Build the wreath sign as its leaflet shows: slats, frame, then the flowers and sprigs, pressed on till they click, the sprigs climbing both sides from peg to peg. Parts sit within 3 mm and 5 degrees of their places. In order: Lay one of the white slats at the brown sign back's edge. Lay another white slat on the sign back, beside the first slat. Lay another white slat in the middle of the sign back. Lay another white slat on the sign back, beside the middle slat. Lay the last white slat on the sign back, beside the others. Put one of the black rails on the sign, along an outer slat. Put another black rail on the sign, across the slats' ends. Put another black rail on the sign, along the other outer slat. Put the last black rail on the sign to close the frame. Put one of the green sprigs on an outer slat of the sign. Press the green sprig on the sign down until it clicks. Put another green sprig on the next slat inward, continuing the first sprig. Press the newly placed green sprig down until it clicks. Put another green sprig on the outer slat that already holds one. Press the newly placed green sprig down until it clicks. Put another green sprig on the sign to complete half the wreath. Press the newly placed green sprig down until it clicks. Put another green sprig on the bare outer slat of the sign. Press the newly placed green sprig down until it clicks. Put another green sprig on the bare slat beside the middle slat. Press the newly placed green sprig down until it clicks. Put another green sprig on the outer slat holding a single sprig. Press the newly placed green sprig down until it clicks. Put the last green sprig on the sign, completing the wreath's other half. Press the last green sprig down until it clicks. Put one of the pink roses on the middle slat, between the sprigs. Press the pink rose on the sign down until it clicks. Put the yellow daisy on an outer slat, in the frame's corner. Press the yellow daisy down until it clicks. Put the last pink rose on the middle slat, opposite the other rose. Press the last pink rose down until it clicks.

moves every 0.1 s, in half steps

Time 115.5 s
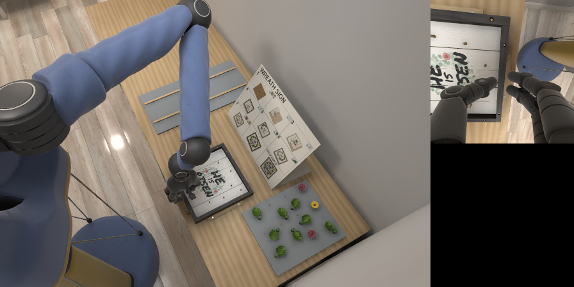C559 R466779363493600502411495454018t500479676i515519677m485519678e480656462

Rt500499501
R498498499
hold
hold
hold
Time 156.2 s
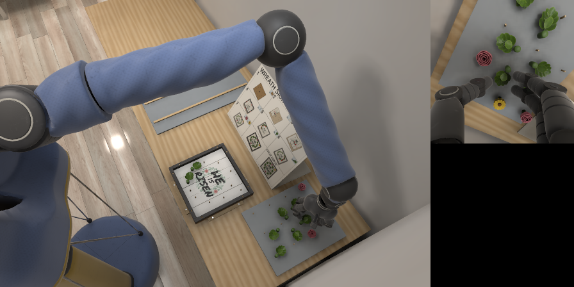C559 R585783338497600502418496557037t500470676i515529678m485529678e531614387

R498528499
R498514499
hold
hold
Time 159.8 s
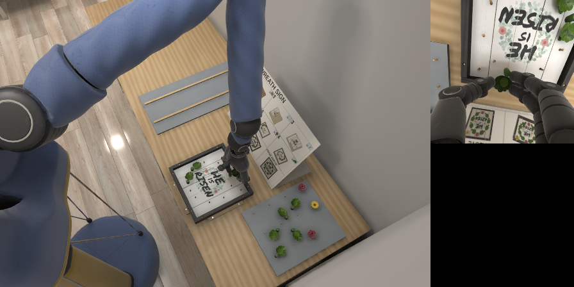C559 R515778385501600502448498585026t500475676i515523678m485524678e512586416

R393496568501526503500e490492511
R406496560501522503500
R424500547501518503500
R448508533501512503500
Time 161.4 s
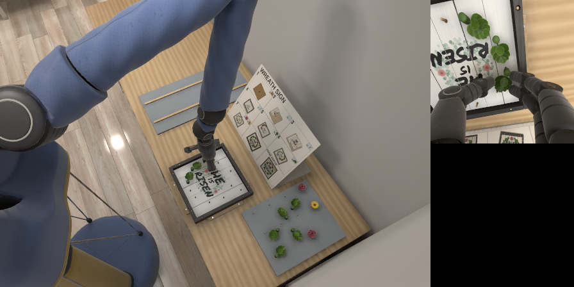C559 R491783401504600507478494597026t500475676i515523678m485524678e514591417

hold
R499500497
hold
hold
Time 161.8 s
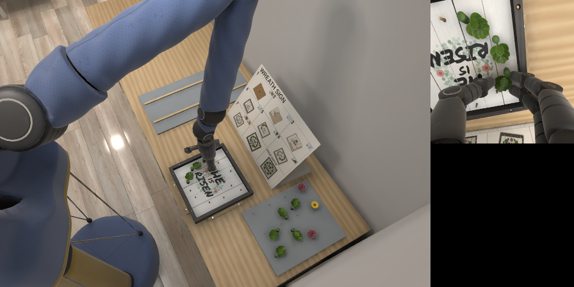C559 R491783401504600507478494597026t500475676i515523678m485524678e514591417

hold
R499500497
R499502497
R497502497
hold
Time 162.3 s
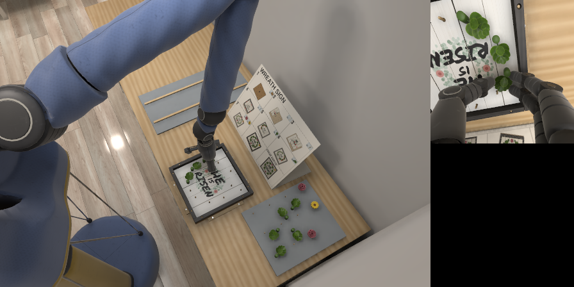C559 R491784401504600507478494597026t500475676i515523678m485524678e514592417

R498500499
hold
R499498497
hold
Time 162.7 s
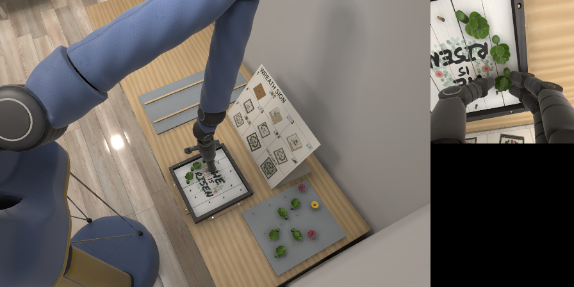C559 R491784401504600507478494597026t500475676i515523678m485524678e514592417

Rt500504499i500497500m500496499
Rt500501500i500499500m500499500
Rt500499500i500501500m500501500
Rt500498500i500502500m500502500
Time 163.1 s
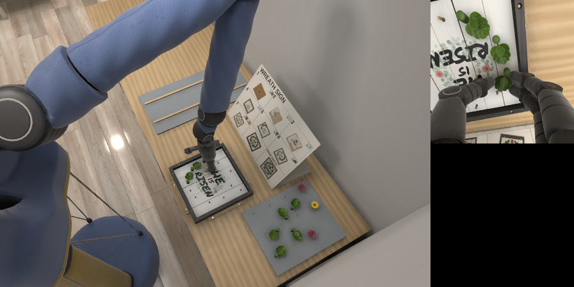C559 R491784401504600507478494597028t500474677i515523678m485525678e514592417

Rt500497500i500503500m500503500
Rm500503500
Ri500503500
hold
R498496499
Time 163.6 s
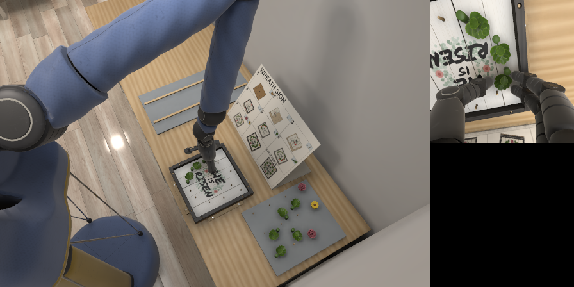C559 R491784401504600507478494597034t500471677i515527678m485528678e514592417

R498488499
R497478497
R497474497
R499476497e494478500
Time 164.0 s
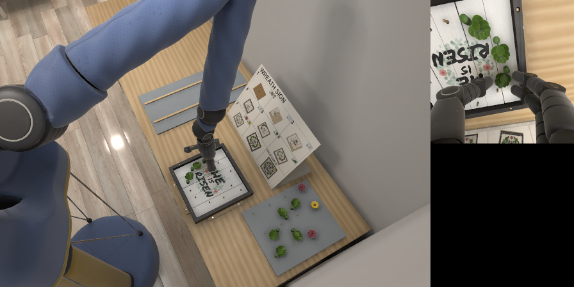C559 R491781401504600507478494597035t500471677i515528678m485528678e513589418

R500484500
hold
hold
hold
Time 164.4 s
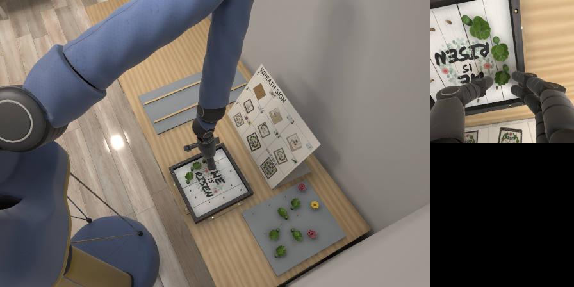C559 R491779401504600507478494597035t500471677i515528678m485528678e512587418

R488496511497500501500
R476496521495500502500
R468496529492500504500
R470498532492500506500
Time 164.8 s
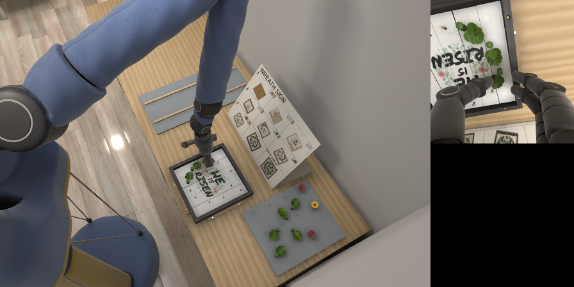C559 R487779405502600503478497597035t500471677i515528678m485528678e509587422

R476502525494500504500
R485508514495500502500
R492512504
R497512501
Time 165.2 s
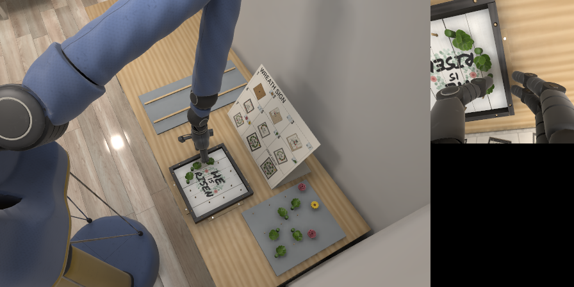C559 R484781409500600500478501598034t500471676i515528678m485528678e507588426

R499512497e496520518
R498516499t500498501e482526538
Re488524528
Rt500496502
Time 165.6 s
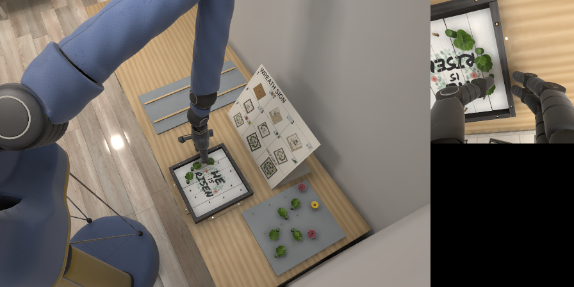C559 R484782408501600498478502597033t500473675i515528678m485528678e502589433

hold
Rt500496503
R498508499t500495503i500501500m500501500
R501490496506498502500t500494503
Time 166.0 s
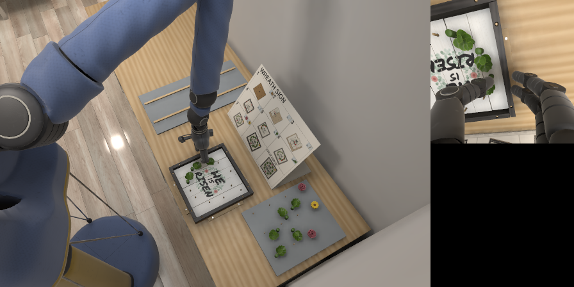C559 R484782408501600498478503597033t500472676i515528678m485528678e502589433

R511472487506490502500t500494503
R538470458504466501500t500498501
R565480432504444499500t500501499
R581492416504430499500t500503498
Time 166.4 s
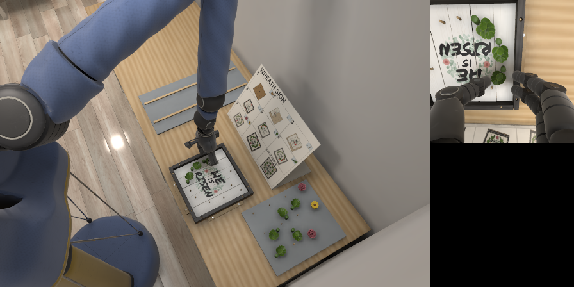C559 R492778401500600500456500590039t500467678i515529679m485529679e503585430

R588498413503426499500
R593498412501422498500e532526469
R591498411501422498500e532530471
R592498409503420497500
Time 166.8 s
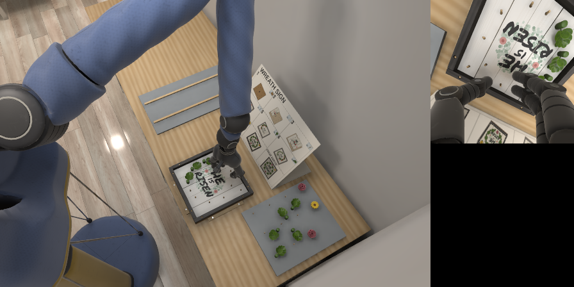C559 R511778383500600501415500553037t500470676i515529679m485529679e509589424

R592498408501420496500
R592496408501420496500
R594496408501420496500
R592498408501422496500
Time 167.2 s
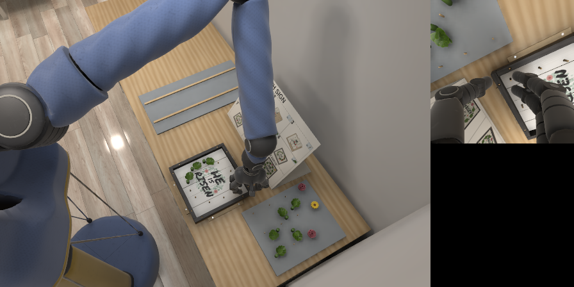C559 R531777364501600502400501498037t500470676i515529679m485529679e515598419

R592498409501422496500
R592498408501420496500
R592498408501420496500
R590498409501422496500
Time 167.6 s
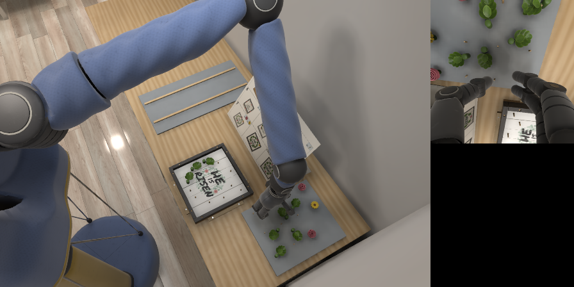C559 R551778345501600503418502443037t500470676i515529679m485529679e522610411

R588498413501424496500
R579498422502438494500
R566502432501454496500
R553506447501474496500
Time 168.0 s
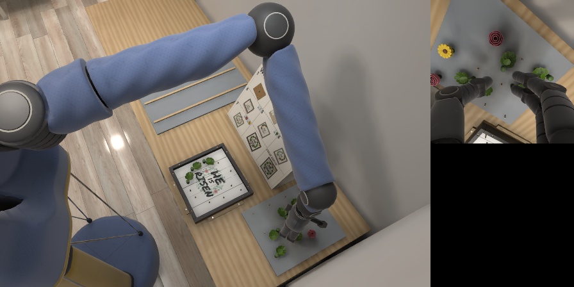C559 R568778329501600504451503413037t500470676i515529679m485529679e528619399

R540508459501488498500
R521504476
R505500491499500497500
hold
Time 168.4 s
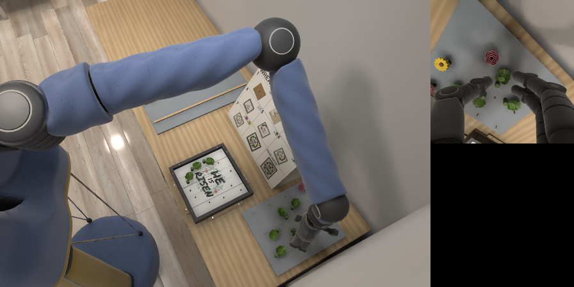C559 R574780323501600504456504410037t500470676i515529679m485529679e530622393

hold
hold
hold
R498498499
hold
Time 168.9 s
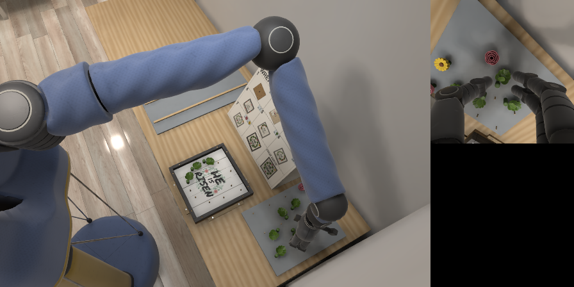C559 R574780324502600503456504410037t500470676i515529679m485529679e530622393

R497498501
hold
R498498499
hold
R499504497
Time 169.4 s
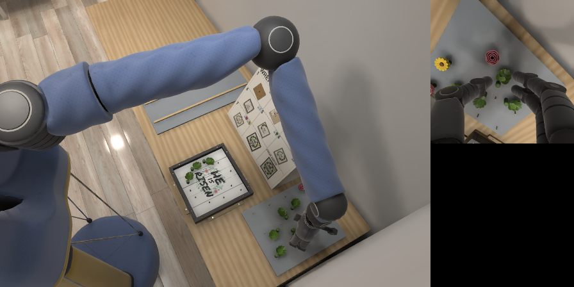C559 R574780324502600503456504410037t500470676i515529679m485529679e530622393

R501522498
R500534500
R500532500
R498522499
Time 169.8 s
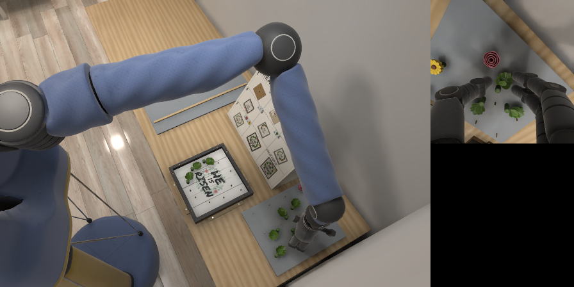C559 R574786324501600503456504410037t500470676i515529679m485529679e531624390

R497510497
hold
hold
hold
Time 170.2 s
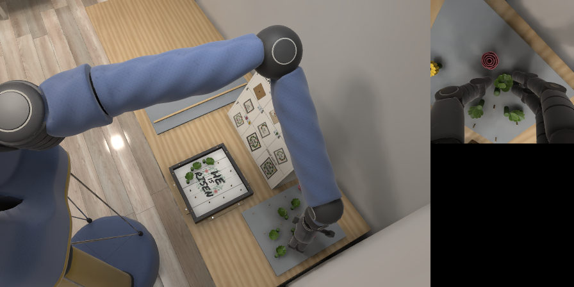C559 R574788324502600503456504410037t500470676i515529679m485529679e532624389

R498496499
hold
hold
R497496497
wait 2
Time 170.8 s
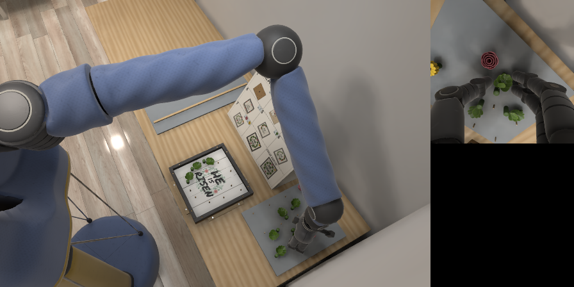C559 R574787324502600503456504410037t500470676i515529679m485529679e532624389

hold
Rt500504500i500494499m500494499
hold
Rt500504501i500494500m500494500
Rt500499500i500495500m500495500
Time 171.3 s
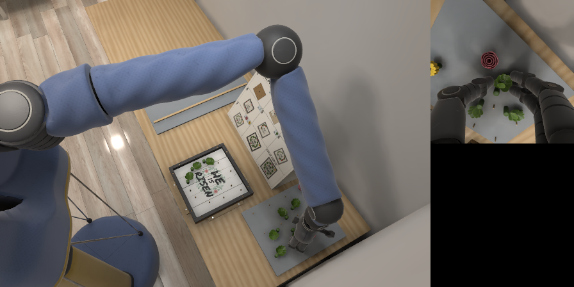C559 R574787324502600503456504410030t500472677i515524678m485525678e532624389

Rt500502499i500499499m500499499
Rt500506498i500498499m500497499
Rt500508498m500498499
Ri500497499m500497499
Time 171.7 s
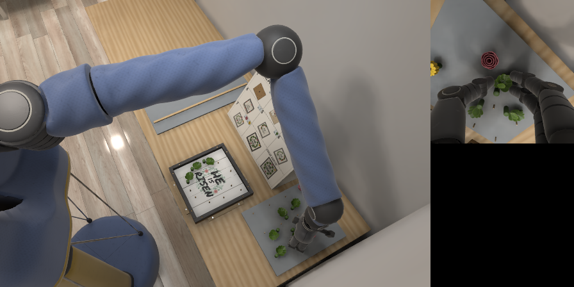C559 R574787324502600503456504410028t500474676i515524678m485525678e532624389

Ri500496499m500495499
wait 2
R498494499
R498492499
R498486499
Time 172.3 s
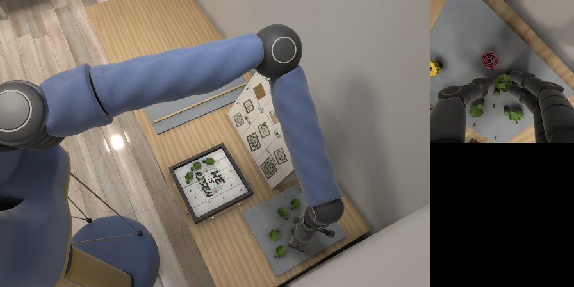C559 R574787324502600503456504410028t500474676i515523678m485524678e532624389

R498480499
R495464502
R488452509
R464458536500496500500
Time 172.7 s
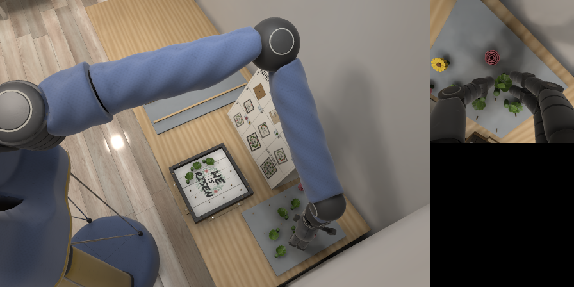C559 R573780325502600503456504410028t500474676i515523678m485524678e530622394

R437476565500492500500
R419490584500488500500
R415496589500488500500
R412498592499488502500
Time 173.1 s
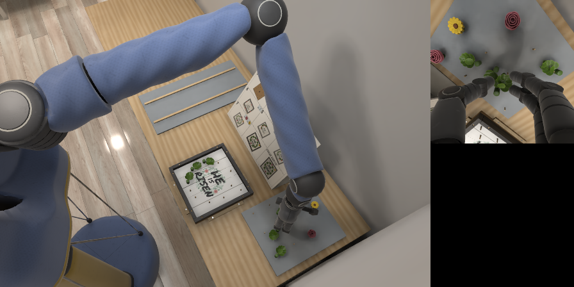C559 R559777341502600503463504407028t500474676i515523678m485524678e523615410

R413498590499488502500
R413498590500486500500
R413498590502488501500
R413496590499488502500e455472560
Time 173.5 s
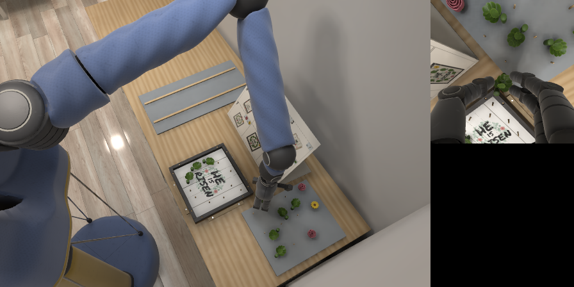C559 R541777360502600504471504404028t500474676i515523678m485524678e514609425

R414496588499488502500e453472560
R413498590499486502500e451476561
R413498590499488502500
R417498585500488500500
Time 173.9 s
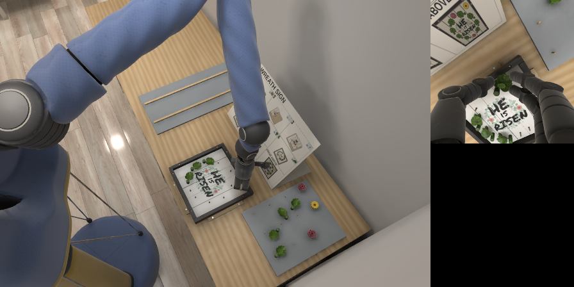C559 R522777380502600503480503402028t500474676i515523678m485524678e502602439

R423496579500488500500
R434496568499490502500
R445500555499492502500
R462508535
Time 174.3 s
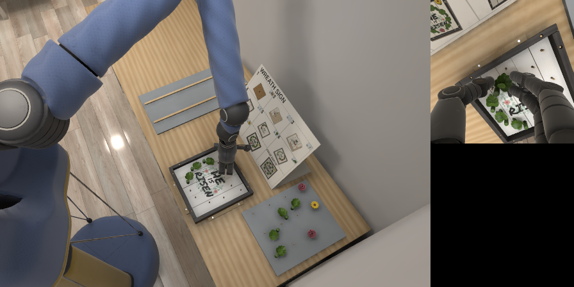C559 R508778395501600503488503401028t500474676i515523678m485524678e491599450

R481516519e498512506
R493512508502498501500
hold
hold
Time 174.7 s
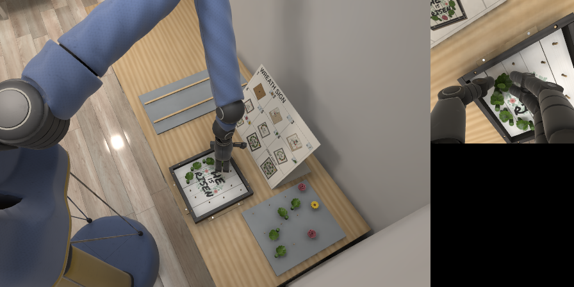C559 R506780397501600503489503401028t500474676i515523678m485524678e490601451

R496496499
hold
R498500499497502501500
R501502498497504503500
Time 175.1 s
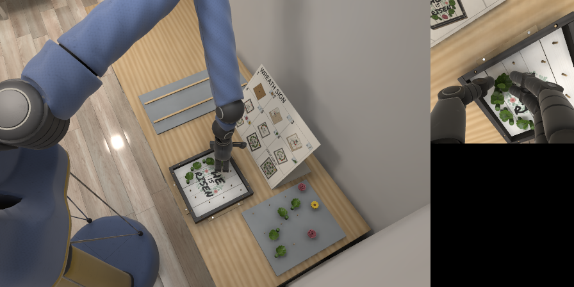C559 R506780398501600503489503401028t500474676i515523678m485524678e490601451

R500504500
R501506498
R499506497
R499504497
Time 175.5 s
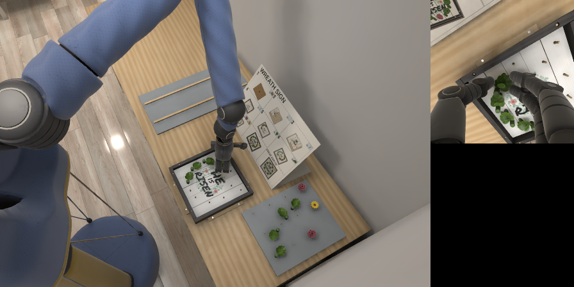C559 R506782398500600502487502401028t500474676i515523678m485524678e490602451

R498502499
R499502497
R499500497
hold
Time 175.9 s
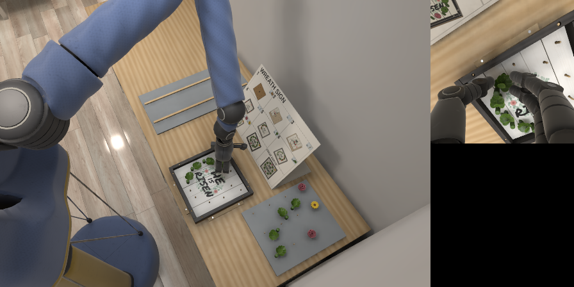C559 R506783398500600502487502401028t500474676i515523678m485524678e491603451

hold
hold
R496500499
R498502499
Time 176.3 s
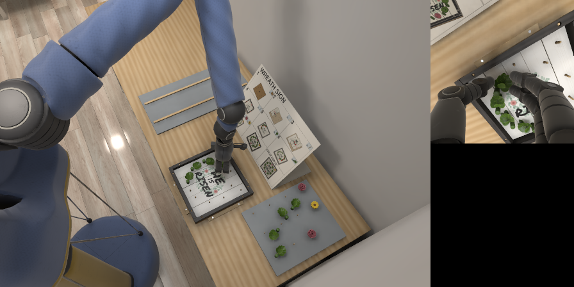C559 R506783398500600502487502401028t500474676i515523678m485524678e491603451

R499504497
hold
hold
hold
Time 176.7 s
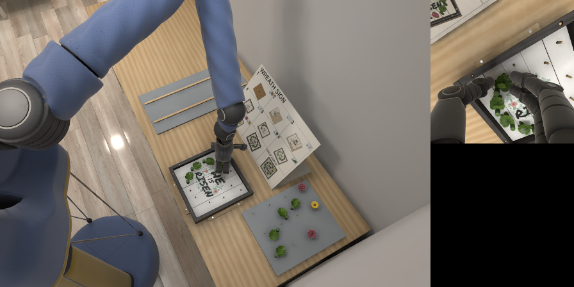C559 R506784398500600502487502401028t500474676i515523678m485524678e491604451

Rt500504499i500497500m500496499
Rt500501500i500499500m500499500
Rt500499500i500501500m500501500
Rt500498500i500502500m500502500
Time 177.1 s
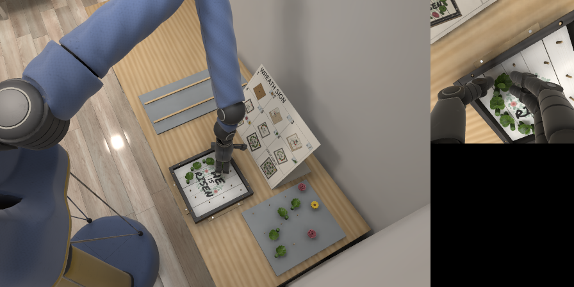C559 R506784398500600502487502401029t500473677i515524678m485525679e491604451

Rt500497500i500503500m500503500
Rt500498500
Rt500499500i500503500
hold
R498496499
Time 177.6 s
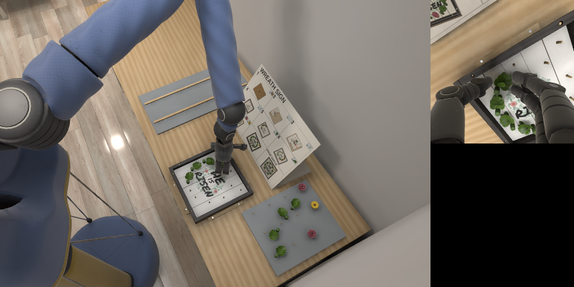C559 R506784398500600502487502401035t500470677i515528678m485528679e491604451

R498488499
R497480497
R497476497
R499478497
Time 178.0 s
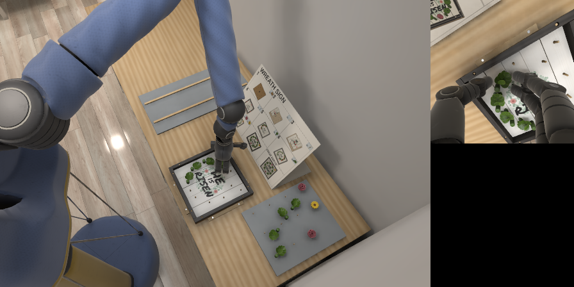C559 R506781398500600502487502401035t500470677i515528678m485528679e490601452

R498484499
hold
hold
hold
hold
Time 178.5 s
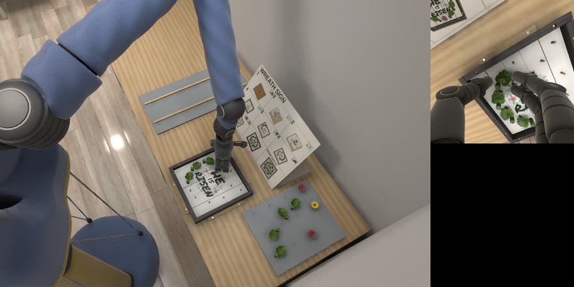C559 R506779398500600502487502401035t500470677i515528678m485528679e489600452

R483498488498500499500
R468498478e501508503
R466502477498500499500e508512496
R474508482
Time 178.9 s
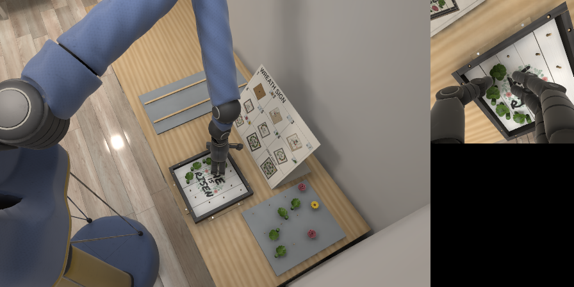C559 R501780395500600500487500401035t500470677i515528678m485528679e489601452

R486512491
R495512496
R499512497
R497516497
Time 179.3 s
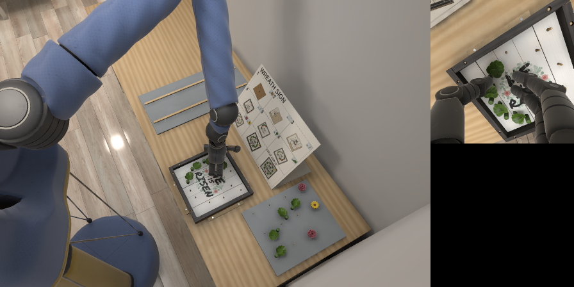C559 R500781394500600501487501401034t500471676i515528678m485528679e491603452

hold
R497514497
Rt500499502
hold
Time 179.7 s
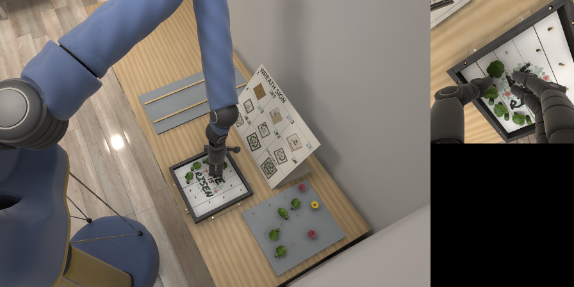C559 R500782394500600503487503401034t500471675i515528678m485528679e492603451

R498508495t500497503i500501500m500501500
R500490494493502502500
R511472487494510500500t500497502
R542472466496534501500
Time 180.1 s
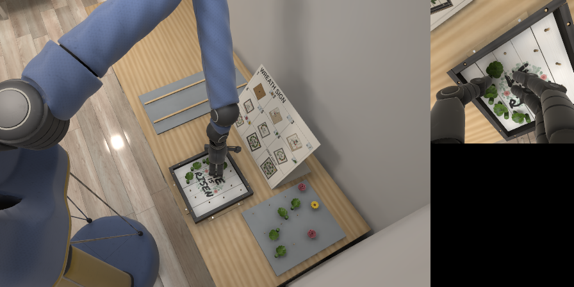C559 R501780393500600501484501401038t500469678i515529678m485529679e490601451

R571480443498560499500t500501499e552490444
R593492425500574500500e572498424
R598496420501580498500t500501499e571504419
R598498422501580498500e566508422
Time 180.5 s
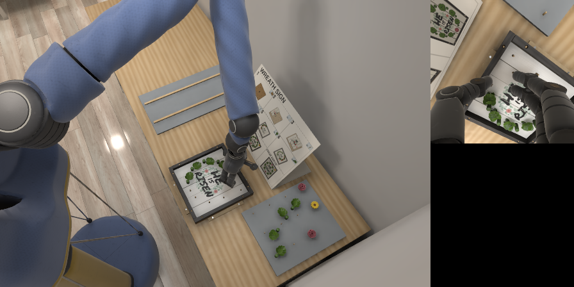C559 R519778379500600500439500421037t500470677i515529678m485529679e503599437

R597496424499580497500e559510423
R598496422499582497500e559512419
R597498424501582496500
R595498423501578496500
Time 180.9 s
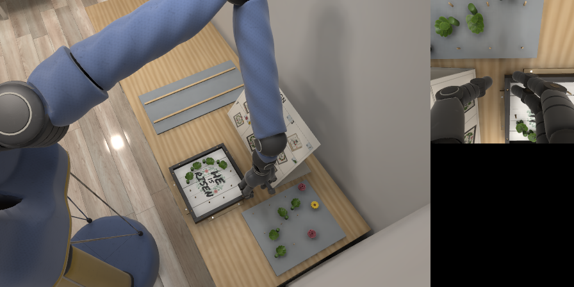C559 R540777364501600500405501469037t500470677i515529678m485529679e514600421

R592498427501574498500
R582500438501558498500
R568504446501542496500
R551506459501522496500
